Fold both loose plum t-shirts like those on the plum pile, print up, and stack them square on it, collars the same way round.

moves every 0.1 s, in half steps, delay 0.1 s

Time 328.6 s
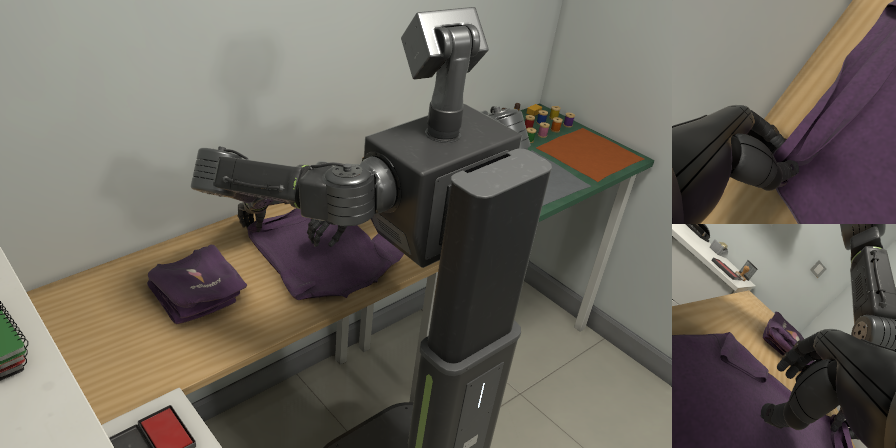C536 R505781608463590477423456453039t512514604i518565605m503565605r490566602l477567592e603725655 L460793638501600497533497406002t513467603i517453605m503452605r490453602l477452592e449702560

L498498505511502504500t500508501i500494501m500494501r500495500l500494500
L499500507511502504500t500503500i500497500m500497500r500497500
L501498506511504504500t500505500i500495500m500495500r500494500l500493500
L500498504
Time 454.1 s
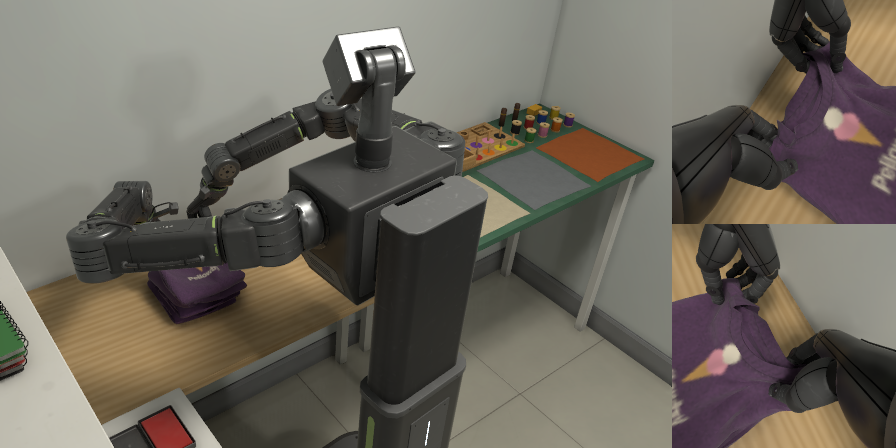C536 R433768595523593472415533542002t514535603i518549606m503549606r489542602l476544591e512696619 L410769576520594471514468406001t514464603i517451605m503451605r489457603l476455592e407701494

R496534506494500496500 L496530506496500495500
R498534505494500496500e488524484 L498530505494500496500
R500532504494500496500 L499528503494500496500
R500530504496500495500 L501526502494500496500
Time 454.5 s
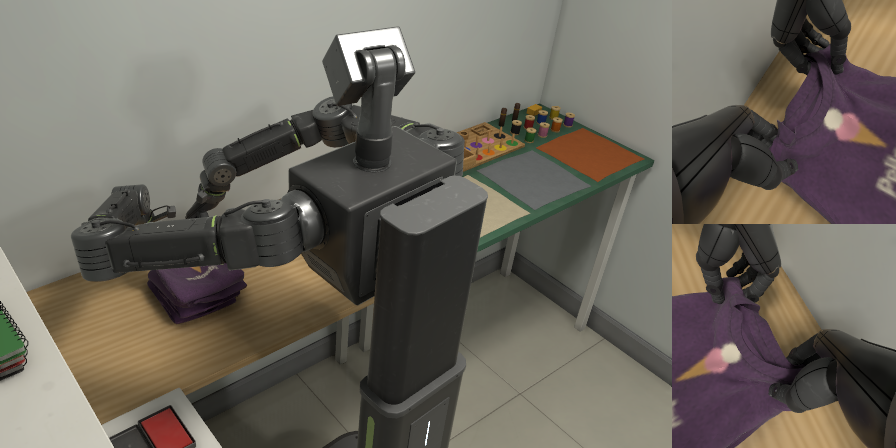C536 R432773596525592469416537540002t514535603i518549606m503549606r489542602l476544591e511700617 L409774577522592468513465407001t514464603i517451605m503451605r489457603l476455592e407704498

R502528504496500495500 L501524502
R501524502496500497500 L501520502495500498500
R503516501 L503514501
R504508498497500499500
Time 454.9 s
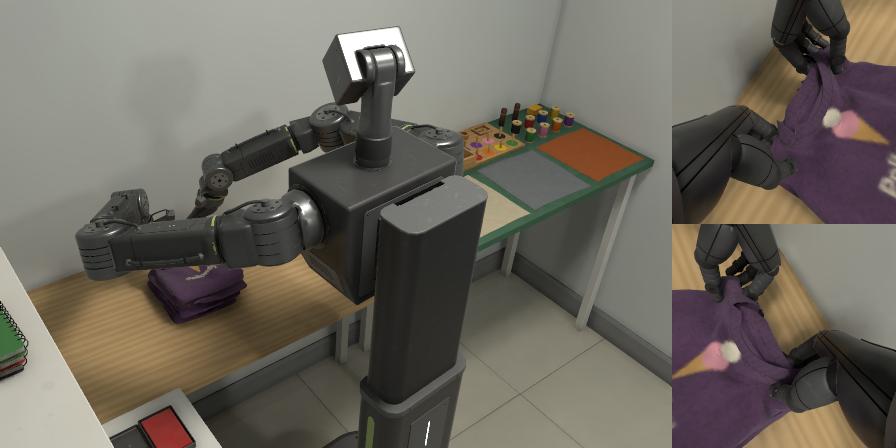C536 R432778597528590466417540539002t514535603i518549606m503549606r489542602l476544591e510703615 L408778577524591465512462409001t514464603i517451605m503451605r489457603l476455592e408706501

R504502500
L502500499500500500500
hold
hold
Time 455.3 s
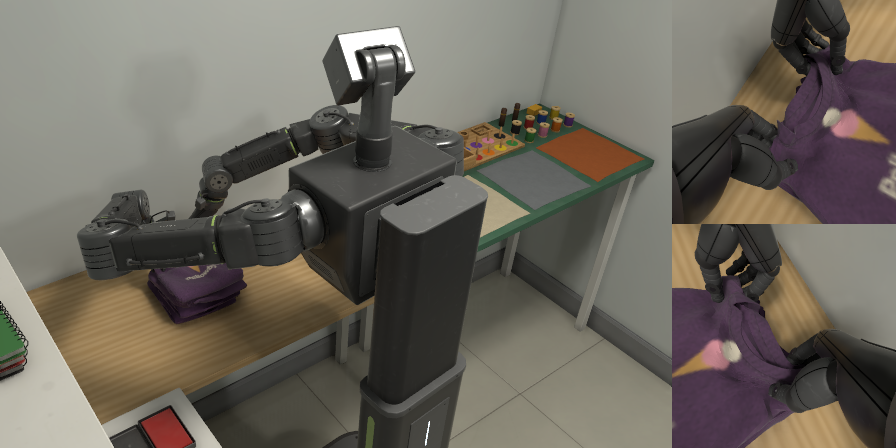C536 R432779597528589465417541539001t515535603i518549606m503549606r489542602l476544591e510705614 L409779577524590464512460409001t514464603i517451605m503451605r489457603l476455592e408706502

hold
R500498500 L502496504497500499500
R496496502499500498500t500512495i499491497m500495498r500502500l500502501 L502496508t501490496i500509497m500503499r500498500l500498500
R492496502498498496500t499501499i499498499m500500499r500506500l500506501 L501494511495502498500t500501500i500503499m500499500r500494500l500495500
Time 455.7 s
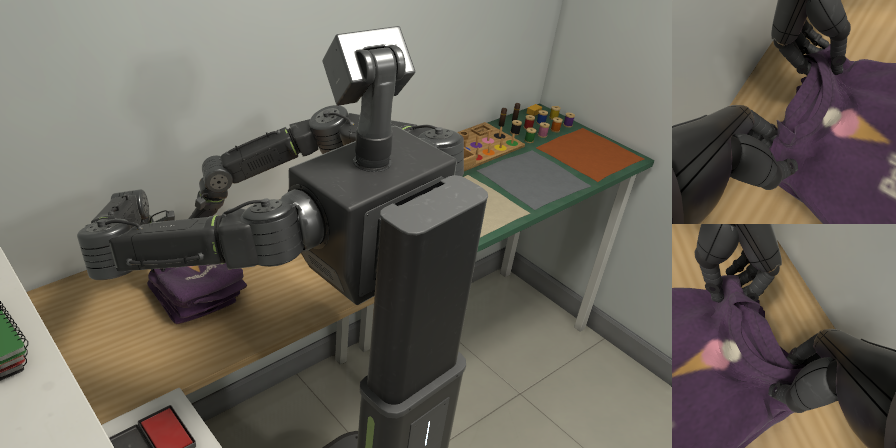C536 R431779597528589465417541539002t515535603i518549606m503549606r489542602l476544591e510705614 L408779578525590464512460409001t514464603i518451605m503451605r489457603l476455592e408706502

R491496504t498495501i499501500m500501500r500507500l501507500 L502494513495502498500t499507502i500499500m500498501r500493500l500493500
R491494504498498496500t498489501i499506500m501507500r501508499l501510500e487516482 L500494513493502499500t499512502i500494500m500494500r500493499l500491500
R494494505t498493501i500503500m501503500r500505500l500504500e490520485 L500494513t499509502i500497500m500497500r500496500l500495500
R494494505t499489501i500507500m500507500r500508500l500507500e493518486 L499494512t499513501i500493500m500493500r500492500l500493500
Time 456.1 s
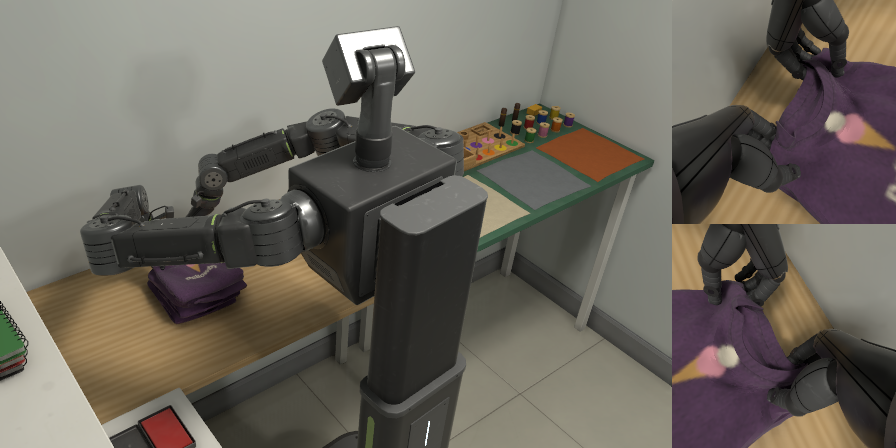C536 R430779598531588464418543537011t513528604i517552606m503552605r490550602l477553592e508706612 L408779579525588461511457410012t513472604i518448605m503448605r489450602l477447592e409706505

R495494507t500498500i500501500m500501500r500503500l500502500e494516487 L501494511t500503500i500499500m500499500r500497500l500498500
R495496507503500501500t500494500i500506500m500506500r500508500l500507500e497514488 L500494509501500502500t500505499i500494500m500494500r500492500l500493500
R495496507504500503500t500500499i500501500m500501500r500502500l500502500e498514492 L498494510504500503500t500499499i500499500m500499500r500498500l500498500
R495496507t500494500i500507500m500506500r500507500l500507500e500512491 L498494510t500505500i500494500m500494500r500493500l500493500
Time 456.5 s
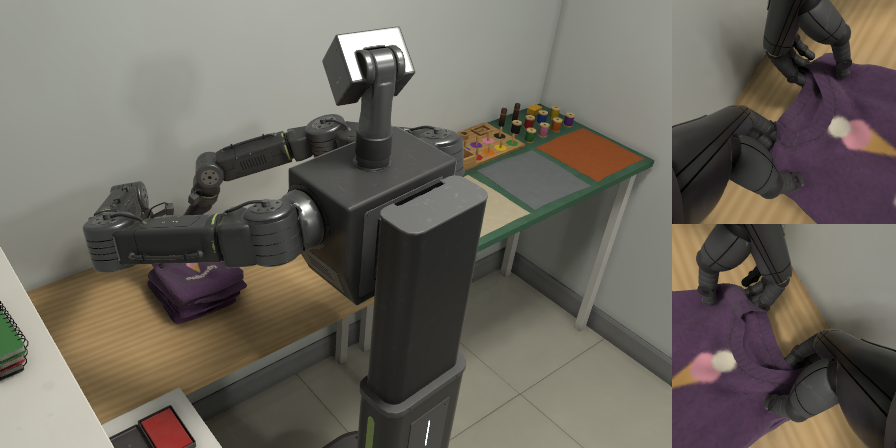C536 R428778599531588464418544537020t512523605i517555606m504555605r490555602l477557592e507708611 L408778581525588460511456411022t513479605i518444605m503444605r489444602l477443592e409706507

R495494507503502505500t500499500i500501500m500501500r500501500l500502500e500512496 L498494510505500502500t500501500i500498500m500498500r500498500l500498500
R495494509t500493500i500506500m500507500r500506500l500507500e499510494 L496494511t500507500i500493500m500493500r500493500l500493500
R495494512t500499500i500501500m500502500r500501500l500501500e498510492 L495494512504498500500t500501500i500499500m500499500r500499500l500498500
R494494516502500504500t500494500i500506500m500506500r500506500l500505500 L488494517t500505500i500495500m500495500r500495500l500495499
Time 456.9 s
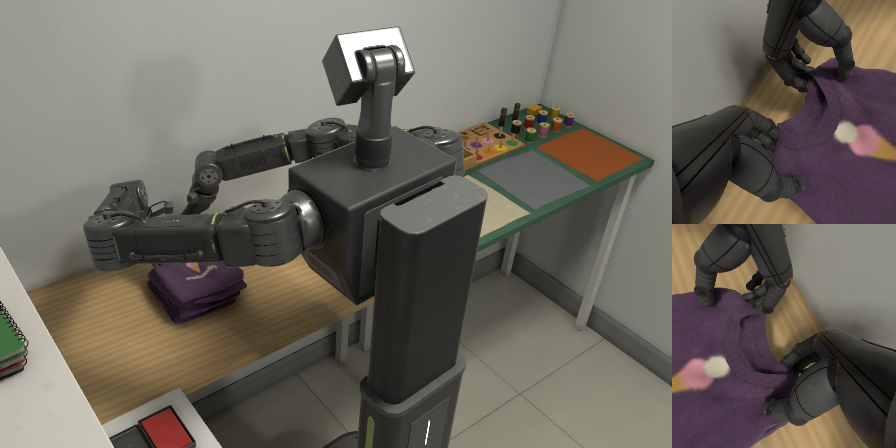C536 R427778600529589466418542538029t512519605i518560606m504560605r489560602l477562592e507710610 L407777583524589462511458410029t512482604i518439606m503439605r489439602l477438592e409706508

R492492520t500499500i500501500m500501500r500501500l500501500 L481494520t500502500i500499500m500499500r500499500l500499499
R493490521502500504500t500495500i500505500m500504500r500505500l500504500 L476490525503500501500t500504500i500496500m500496500r500496500l500496500
R496488524502500504500t500498500i500501500m500501500r500501500l500501500 L474488524504500503500t500502500i500499500m500499500r500499500l500499500
R503482521504500507500t500496500i500504500m500503500r500504500l500504500 L477482518508502503500t500503500i500497500m500497500r500497500l500497500
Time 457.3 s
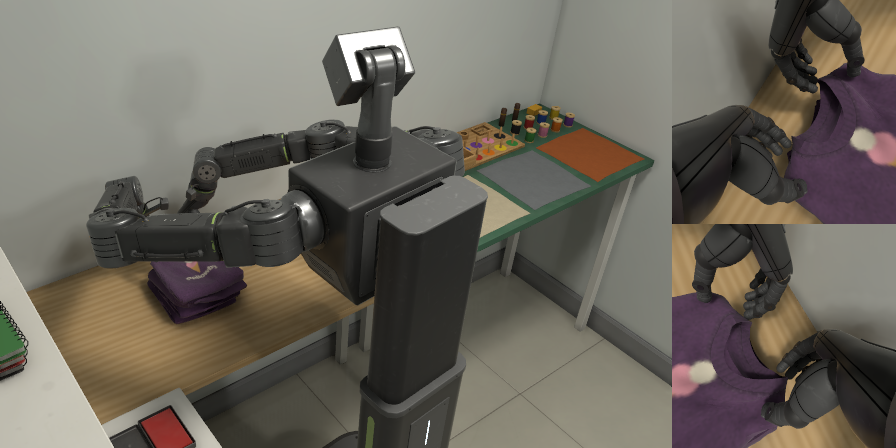C536 R425777603528590466417540539038t512514605i518565606m504565606r489565602l477567592e507710609 L403777586525590463511460409038t512486604i518435606m503435605r489435602l477433592e410707511

R510474520506498513500t500498500i500501500r500502500l500502500 L479474508513502505500
R517462516510496515500t501497500i500503500m500503500r500503500l500503500 L483462497518504505500t500503500i500497500m500497500r500497500l500497500
R520452515511494517500 L482452491520504504500e489480463
R525440515509494518500t500498500i500503500m500502500r500502500l500502500 L482440482520506504500t500503500i500497500m500498500r500498500l500498500
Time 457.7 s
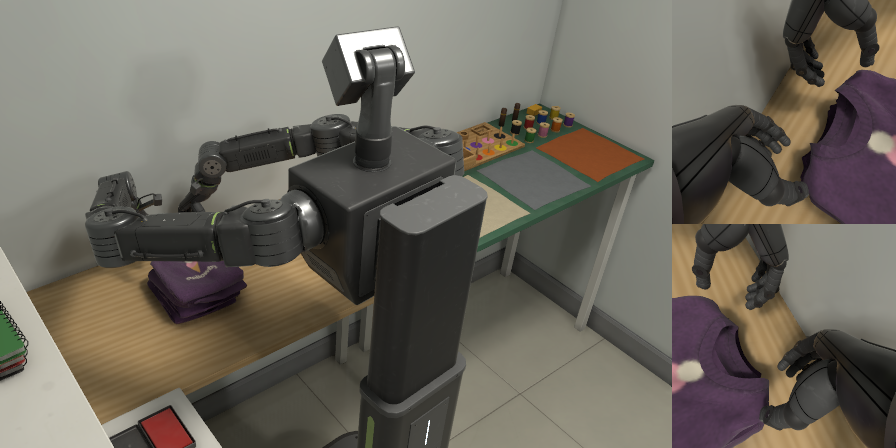C536 R426773607522593470414533539044t512511605i518567606m503568606r489568602l476570592e510709613 L400773588523592469511466406044t512489605i518433606m503432605r489432602l477430592e409706510

R526436512508496516500t500498500 L483436479518504505500m500498500r500498500
R520450510506496513500 L487450482513504505500l500499500
R513470505r500501500
hold
